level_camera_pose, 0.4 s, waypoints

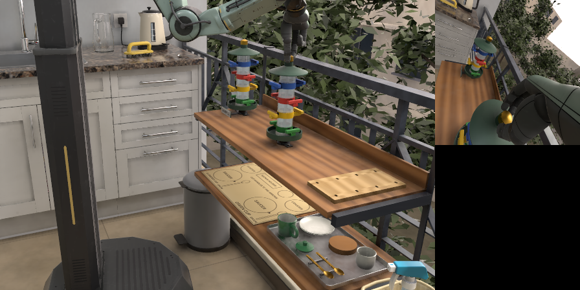R 240 259 1512, 0 100 0, 29 0 96, 28, tips 20 33 149, 31 79 150, 9 80 150, -14 49 79. Base. Camera 570, 0 36 93, 100 -1 0
R560565628500600500529500596028t500500500i500500500m500500500r500500500 B500500500

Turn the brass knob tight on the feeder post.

R560565628500600500530500595008t501513497i499494498m499494498r500500497
